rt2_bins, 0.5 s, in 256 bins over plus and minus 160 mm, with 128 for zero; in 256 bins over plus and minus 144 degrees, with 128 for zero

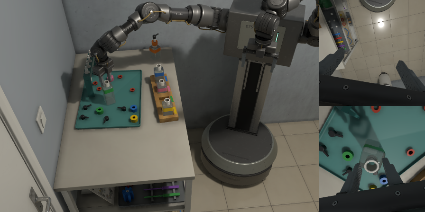R 500 -717 154, 0 0 -100, -97 24 0, 45. L 457 23 399, 0 0 -100, 0 100 0, 110. Base. Camera 1636 48 1289, -65 -27 -71, -35 94 -4

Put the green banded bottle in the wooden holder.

0 128 128 123 128 128 128 152 128 128 128 128 128 128 0 128 128 128
